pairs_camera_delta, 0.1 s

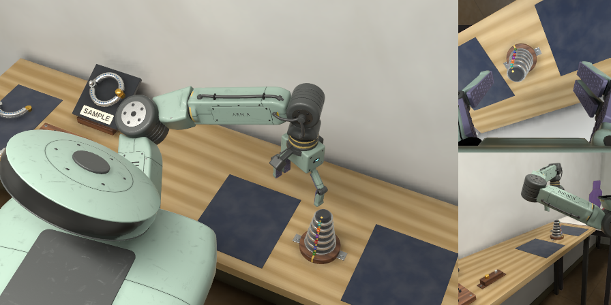R 159 77 1609, 2 70 72, -62 -55 56, 110. Base. Camera 2246, -2 -70 -72

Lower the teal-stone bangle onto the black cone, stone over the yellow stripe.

done
